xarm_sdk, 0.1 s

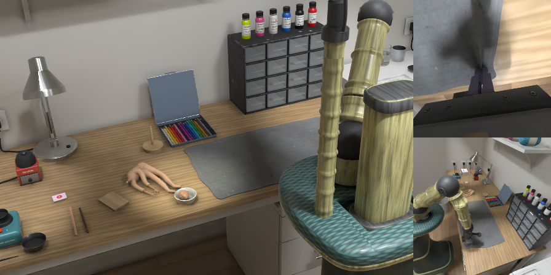R 352 -233 15, 0 0 -100, 0 -100 0, 5. Camera -996 782 1050, 82 -29 -50, -36 -93 -6
arm.set_servo_cartesian([351.9, -232.7, 15.2, -179.8, -0.1, 0.1])
arm.set_gripper_position(37)

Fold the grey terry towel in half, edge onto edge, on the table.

arm.set_servo_cartesian([351.5, -231.5, 19.0, -179.7, 0.0, 0.1])
arm.set_gripper_position(50)
